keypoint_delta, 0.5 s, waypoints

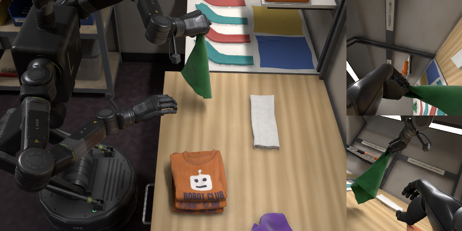R -26 1013 970, 68 63 39, 64 -76 10, 44, tips 15 17 124, 21 76 125, 4 76 125, -13 76 122, -28 78 109. L 100 823 1158, 25 68 69, -92 39 -6, 0, tips 12 -40 125, 21 -52 126, 2 -53 127, -13 -47 122, -28 -49 109. Base. Camera 2009, 0 74 68, 100 0 0

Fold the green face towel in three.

R502521531524476513517483476t500500500i500500500m500500500r500500500l500500500 L497507489515489505514486503t510454471i497528485m503516491r500500500l500500500 B500500500
